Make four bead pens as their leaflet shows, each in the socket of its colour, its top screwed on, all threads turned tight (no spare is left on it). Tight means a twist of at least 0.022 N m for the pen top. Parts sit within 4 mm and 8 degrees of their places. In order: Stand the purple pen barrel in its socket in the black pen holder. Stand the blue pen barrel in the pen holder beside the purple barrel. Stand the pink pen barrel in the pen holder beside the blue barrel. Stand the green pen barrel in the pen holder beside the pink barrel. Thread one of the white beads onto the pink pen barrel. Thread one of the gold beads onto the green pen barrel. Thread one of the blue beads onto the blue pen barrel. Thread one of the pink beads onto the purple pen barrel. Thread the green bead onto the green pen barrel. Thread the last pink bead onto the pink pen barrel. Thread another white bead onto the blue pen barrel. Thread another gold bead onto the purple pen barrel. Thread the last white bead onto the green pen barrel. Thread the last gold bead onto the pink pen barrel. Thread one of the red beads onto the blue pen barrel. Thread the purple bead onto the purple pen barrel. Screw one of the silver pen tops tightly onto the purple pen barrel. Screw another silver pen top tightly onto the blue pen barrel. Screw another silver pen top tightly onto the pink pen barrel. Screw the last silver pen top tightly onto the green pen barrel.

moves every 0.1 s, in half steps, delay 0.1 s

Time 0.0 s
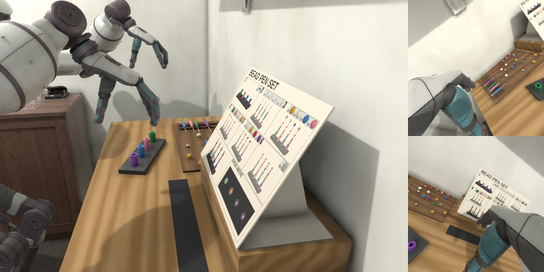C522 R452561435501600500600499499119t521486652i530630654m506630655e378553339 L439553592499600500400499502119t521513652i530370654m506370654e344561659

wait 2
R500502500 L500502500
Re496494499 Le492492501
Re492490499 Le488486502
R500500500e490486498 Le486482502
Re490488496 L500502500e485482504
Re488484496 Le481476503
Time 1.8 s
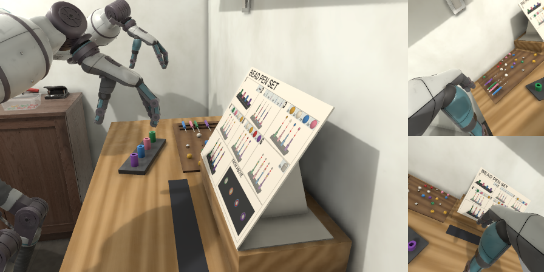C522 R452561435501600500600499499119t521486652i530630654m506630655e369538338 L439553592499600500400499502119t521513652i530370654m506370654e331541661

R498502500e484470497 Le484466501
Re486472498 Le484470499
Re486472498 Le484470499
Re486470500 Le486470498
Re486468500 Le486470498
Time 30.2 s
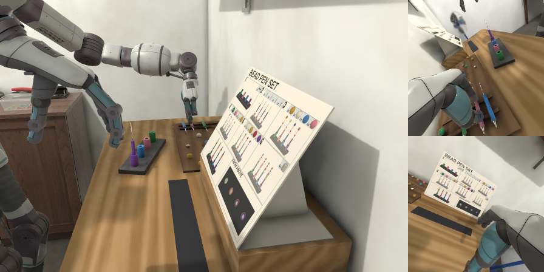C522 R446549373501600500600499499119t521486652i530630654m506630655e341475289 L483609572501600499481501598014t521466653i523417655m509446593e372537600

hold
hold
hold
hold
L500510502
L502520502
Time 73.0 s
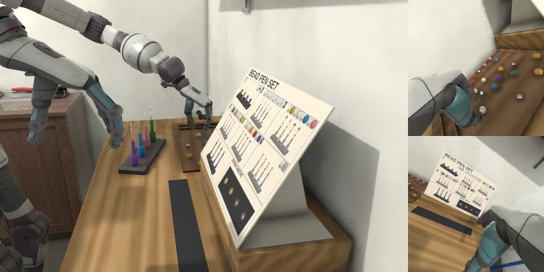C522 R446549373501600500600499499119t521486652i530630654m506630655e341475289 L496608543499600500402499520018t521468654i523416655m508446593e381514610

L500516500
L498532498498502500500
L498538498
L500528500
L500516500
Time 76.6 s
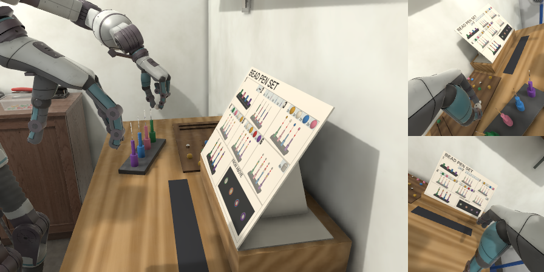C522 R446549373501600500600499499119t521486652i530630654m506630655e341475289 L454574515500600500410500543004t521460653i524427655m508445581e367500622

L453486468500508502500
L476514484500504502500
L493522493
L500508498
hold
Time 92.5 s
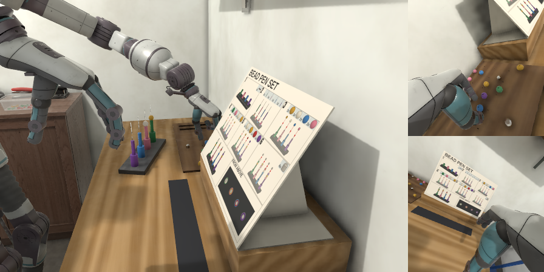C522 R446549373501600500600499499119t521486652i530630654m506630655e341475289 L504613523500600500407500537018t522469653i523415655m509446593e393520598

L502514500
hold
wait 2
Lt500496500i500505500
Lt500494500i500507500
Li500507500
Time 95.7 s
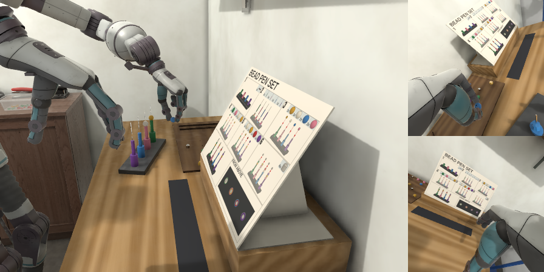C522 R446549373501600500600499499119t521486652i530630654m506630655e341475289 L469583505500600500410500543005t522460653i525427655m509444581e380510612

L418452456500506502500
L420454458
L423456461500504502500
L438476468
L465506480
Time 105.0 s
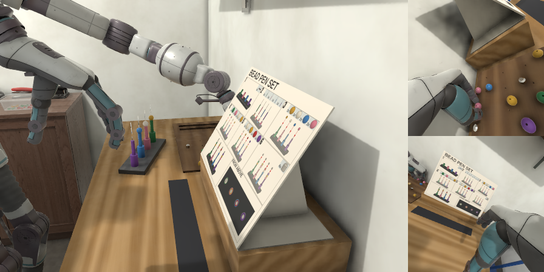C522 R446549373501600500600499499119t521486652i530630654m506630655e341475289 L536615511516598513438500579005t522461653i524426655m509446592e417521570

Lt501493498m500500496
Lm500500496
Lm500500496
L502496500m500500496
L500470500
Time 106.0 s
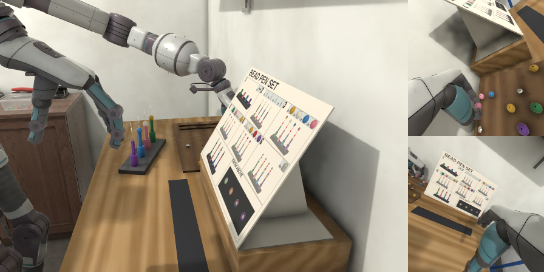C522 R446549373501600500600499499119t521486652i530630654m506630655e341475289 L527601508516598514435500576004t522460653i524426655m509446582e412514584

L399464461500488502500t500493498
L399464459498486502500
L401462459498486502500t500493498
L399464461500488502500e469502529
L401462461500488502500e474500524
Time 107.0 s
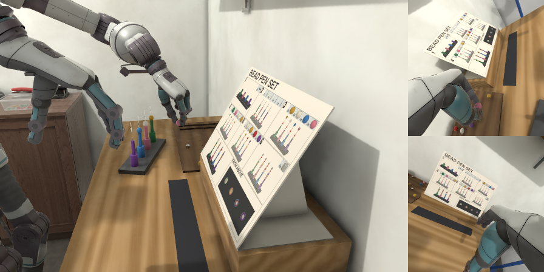C522 R446549373501600500600499499119t521486652i530630654m506630655e341475289 L474581488512598516419501559004t522460653i524426655m509445581e396516598

L401464459502488502500e499516492
L401464459500488502500e504520487
L403466462502488502500e509524479
L410474465502488502500e512526474
L439496474502492500500
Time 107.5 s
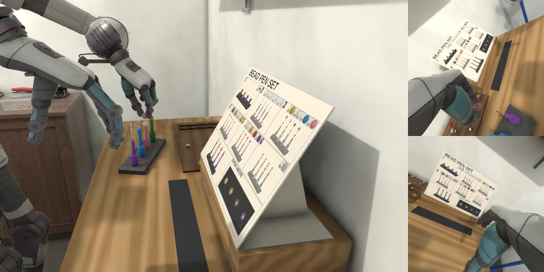C522 R446549373501600500600499499119t521486652i530630654m506630655e341475289 L449571478510598517413500550004t522460653i524426655m509445581e396522595

L470522487502496502500
L491524494
hold
L500502500
hold
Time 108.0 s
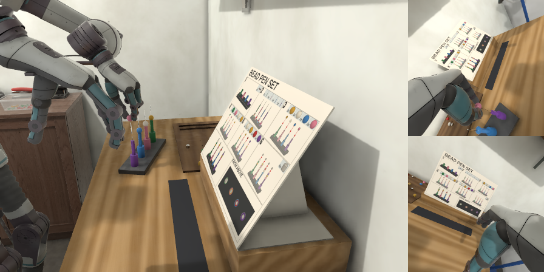C522 R446549373501600500600499499119t521486652i530630654m506630655e341475289 L443573475509598518412500547004t522460653i524426655m509445581e396525593

hold
hold
hold
L500500502
hold
hold
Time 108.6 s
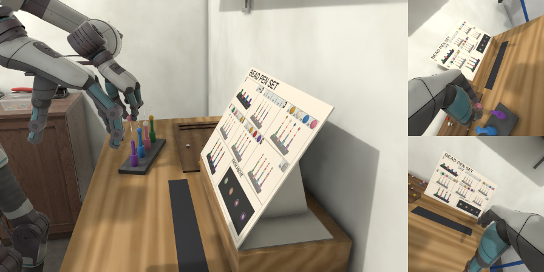C522 R446549373501600500600499499119t521486652i530630654m506630655e341475289 L443574476509598518412499547004t522460653i524426655m509445581e396524593

hold
L500506500
L502510500
L502514500
L500512498
L498508498
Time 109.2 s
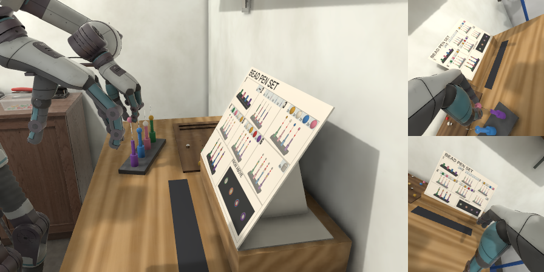C522 R446549373501600500600499499119t521486652i530630654m506630655e341475289 L443576476509598518412499547004t522460653i524426655m509445581e395526593

L500502500500500498500
hold
hold
L500518500
L500538500
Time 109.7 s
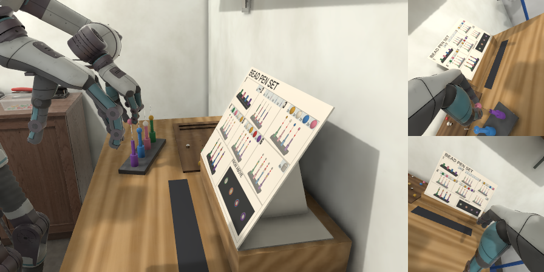C522 R446549373501600500600499499119t521486652i530630654m506630655e341475289 L443576476510598518412500547004t522460653i524426655m509445581e394526593

L500550500e490514496
L500548500
L500544500500500500500
L500538500
L500520500
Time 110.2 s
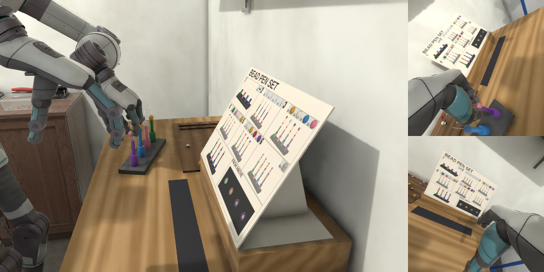C522 R446549373501600500600499499119t521486652i530630654m506630655e341475289 L443588476509598518412500547004t522460653i524426655m509445581e392530592

hold
hold
hold
hold
hold
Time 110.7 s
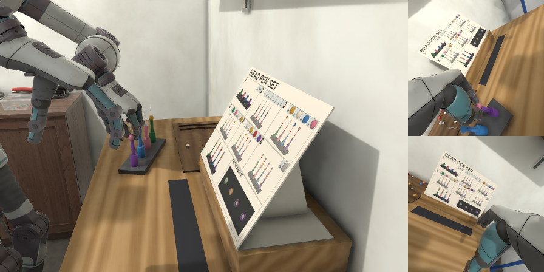C522 R446549373501600500600499499119t521486652i530630654m506630655e341475289 L443590475509598518412500547004t522460653i524427655m509444580e391531592

hold
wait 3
Lt500497499i500503499
Lt501500500i500501500
Lt500501500i500499500
L500502500500498500500
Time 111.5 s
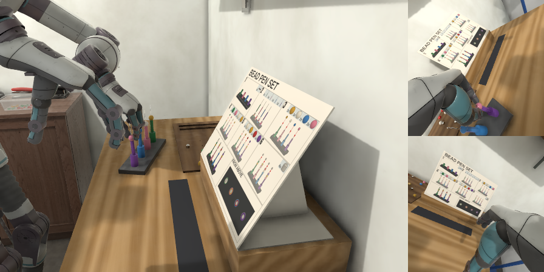C522 R446549373501600500600499499119t521486652i530630654m506630655e341475289 L443590476509598518412500547005t522461653i524426655m509445581e391531592

Lt500501500i500499500
L500502500500500500500t500501500i500498500
Lt500505500i499494500
Lt500509500i499490500m500501506
Lt500506500i499492500m500500507
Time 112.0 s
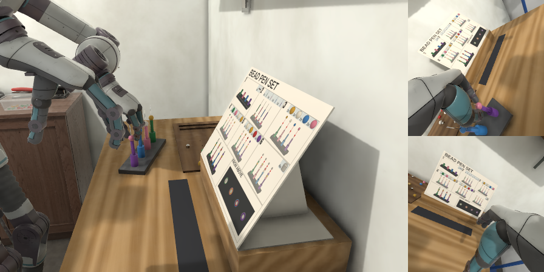C522 R446549373501600500600499499119t521486652i530630654m506630655e341475289 L443590476509598518411500547014t522466653i523420655m509445582e391531592

L500500500t500502500m499499508
L500496500m499498508
L500470500m499499508
L502438500m500500505e520476503
L502414500m500502501e528464503
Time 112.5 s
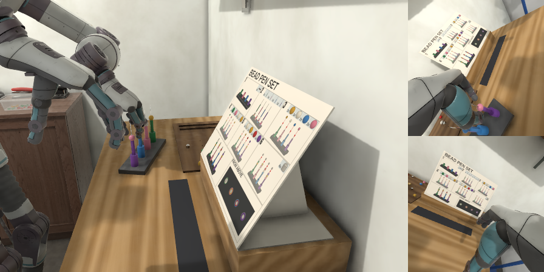C522 R446549373501600500600499499119t521486652i530630654m506630655e341475289 L443584476510598518412500547018t522468653i523415655m508444595e393529593

L506412503
L536446516498496502500m500501498
L567492533495490505500
L586530543493488505500
L592544546491488505500e487490516
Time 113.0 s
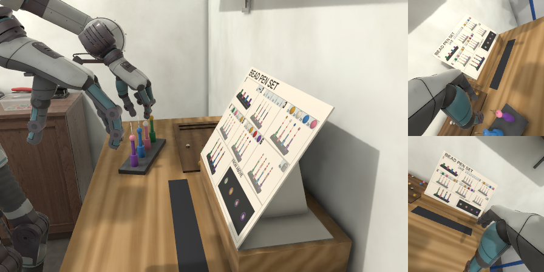C522 R446549373501600500600499499119t521486652i530630654m506630655e341475289 L454575481506599516409499542018t522468653i523415655m508446593e395522596

L591554547489488502500e488494512
L591554547489486502500e491500507
L590558545489488502500e494508501
L592554546490488500500e499508496
L592554546492488501500e501510492
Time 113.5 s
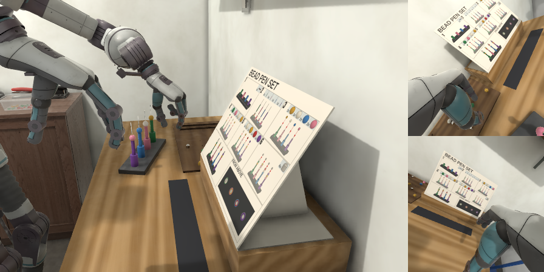C522 R446549373501600500600499499119t521486652i530630654m506630655e341475289 L478589492501600508405499531018t522468653i523415655m508446593e394522596

L590556545492488501500e506512487
L588558545490488500500e509514483
L582560542490488498500e509518481
L558560530494490499500e506520479
L532558517e501522482
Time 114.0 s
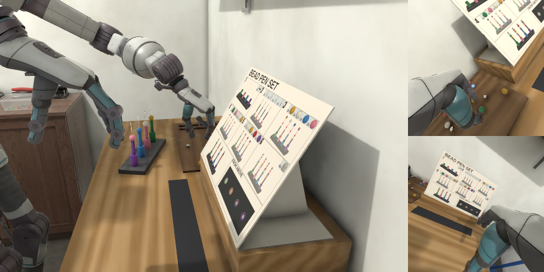C522 R446549373501600500600499499119t521486652i530630654m506630655e341475289 L499604503499600501402498521018t522468653i523415655m508446593e397526592

L511536506498498498500
L502516502
hold
hold
hold
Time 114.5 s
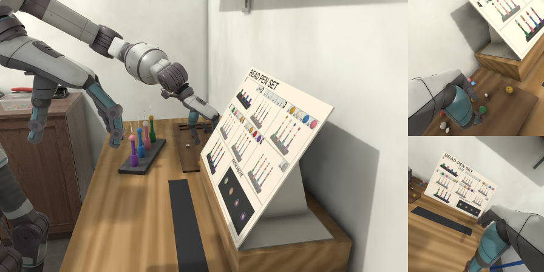C522 R446549373501600500600499499119t521486652i530630654m506630655e341475289 L501608503499600500402500520018t522468653i523415655m508446593e396528590

hold
L500516498
L498532498
L498536498
L500528500
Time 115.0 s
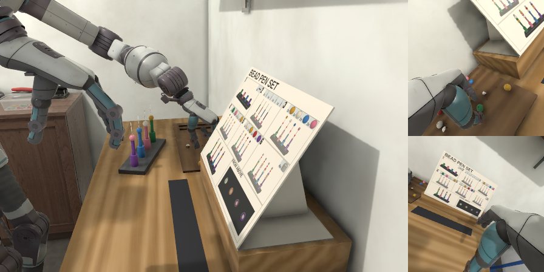C522 R446549373501600500600499499119t521486652i530630654m506630655e341475289 L500613503499600500402499520018t522468653i523415655m508446593e396530589

L500514498
hold
L500500500
hold
Lt500498500i500502500
Lt500495500i501505500
Li501506500
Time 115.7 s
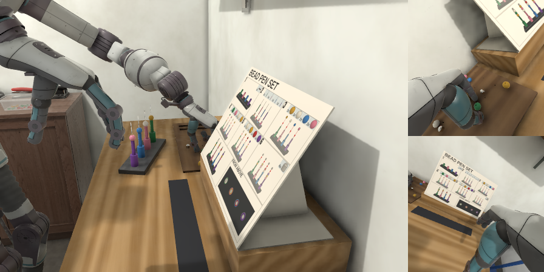C522 R446549373501600500600499499119t521486652i530630654m506630655e341475289 L500615503500600500402500520016t522467653i523416655m508446593e396531588

Lt499496500i500506500
Lt500496500i500505500
Lt500496500i500506500
Lt500496500i501506500
Lt500499500i500502500
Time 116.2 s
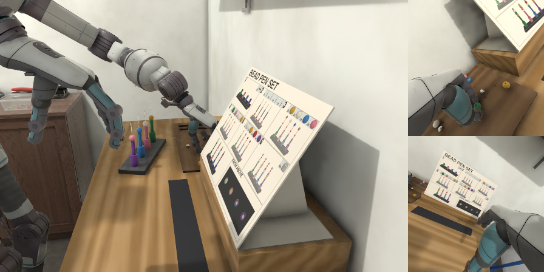C522 R446549373501600500600499499119t521486652i530630654m506630655e341475289 L500615503500600500402500520006t521461653i524424656m508446593e396531588

Lt500496499i501505498m500500498
Lt500494498i501506497m500501496
Lt500492498i501507498
Lm500500496
Lm501500496
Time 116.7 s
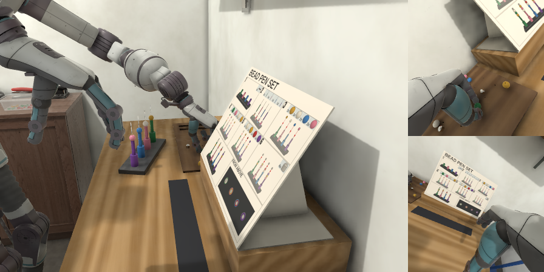C522 R446549373501600500600499499119t521486652i530630654m506630655e341475289 L500615503500600500402500520004t521460653i524426655m508446589e396531588

Lm501500496
Li501507498m500500496
L500496500
L500472500m500499497
L493444503500502500500
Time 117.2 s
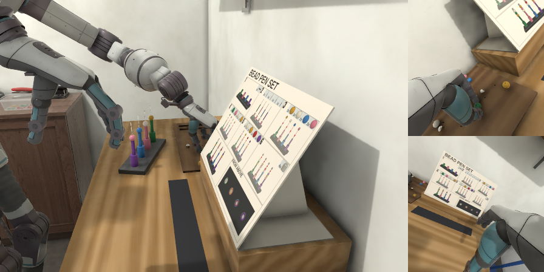C522 R446549373501600500600499499119t521486652i530630654m506630655e341475289 L500615503499600500402500520004t521460653i524426655m509446583e396530589

L474426512500504500500e489458541
L449428526500508500500
L429434535500512500500
L419440539500512502500
L416442541500514502500
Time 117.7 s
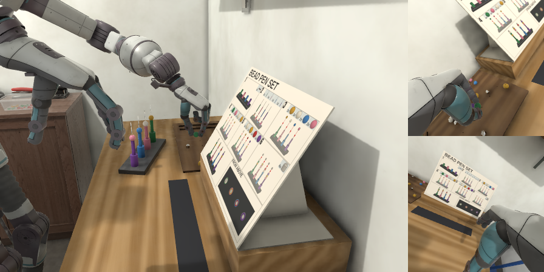C522 R446549373501600500600499499119t521486652i530630654m506630655e341475289 L489597509501600500404501527004t521460653i524426655m509445582e387519603

L417444539500514502500
L416444541500514502500e439434563
L414444541499514504500
L416442541499514504500
L416444541500514502500
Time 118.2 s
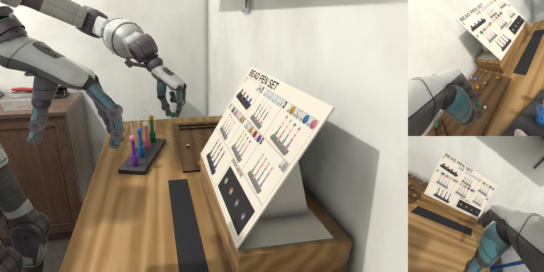C522 R446549373501600500600499499119t521486652i530630654m506630655e341475289 L467581519501600500408500538004t521460653i524426655m509445582e370503619

L419446539500512502500
L425454536500512502500
L447486524
L474516512499504504500
L491522503
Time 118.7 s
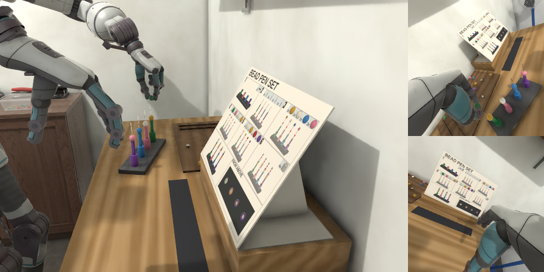C522 R446549373501600500600499499119t521486652i530630654m506630655e341475289 L450572528501600500411501546004t521460653i524426655m509445582e356491627

hold
hold
hold
hold
hold
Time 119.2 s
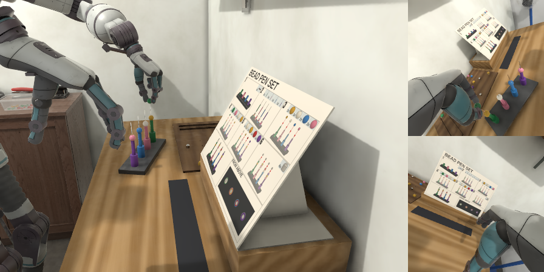C522 R446549373501600500600499499119t521486652i530630654m506630655e341475289 L450574528499600500412499547004t521460653i524426655m509445582e356491627

L502506500
L502512500
L500514500
L500512500
L500508500
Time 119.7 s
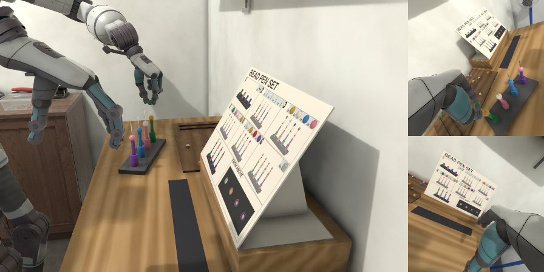C522 R446549373501600500600499499119t521486652i530630654m506630655e341475289 L450576528499600500412499547004t521460653i524426655m509445582e356492627

hold
hold
hold
L500520500t501494498m500500499
L500538500
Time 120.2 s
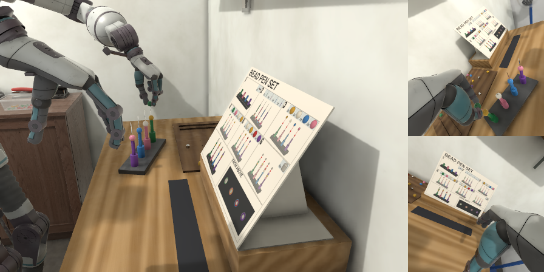C522 R446549373501600500600499499119t521486652i530630654m506630655e341475289 L450578528499600500411499547004t521460653i524426655m509445581e357493627

L500546500
L502538502
L500524502
hold
hold
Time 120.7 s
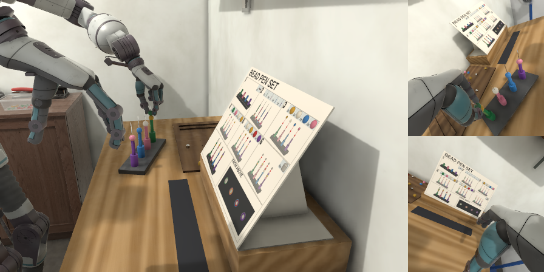C522 R446549373501600500600499499119t521486652i530630654m506630655e341475289 L450586528499600500412499547004t522460653i524426655m509445581e357497626

hold
L500502500500502500500t501495499i501505499
Lt500498500i500502500
L500500500500500500500t500501500i500499500
L500500500500496500500
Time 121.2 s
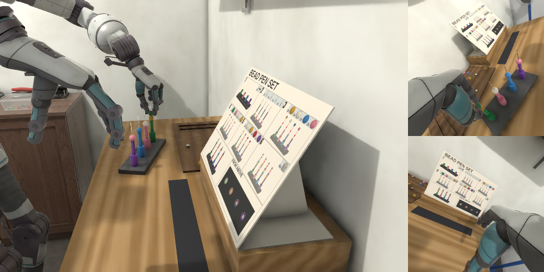C522 R446549373501600500600499499119t521486652i530630654m506630655e341475289 L450586528499600500412500547006t522461653i524425656m509445581e357496626

Lt500501500
L500500500500500500500t500501500i500499500
Lt500503500i499497500
L500500500500502500500t500507500i499491500m500500503
Lt500507500m500501506
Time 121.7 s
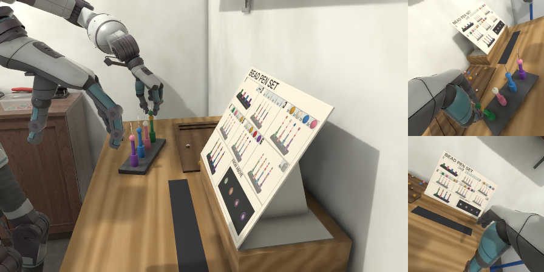C522 R446549373501600500600499499119t521486652i530630654m506630655e341475289 L450586528499600500412499547012t522465653i523421655m509445581e357497626

Lt500504500m500500505
Lt500501500
L500496500m500500503
L500470500
L502440498m499500503e499470508
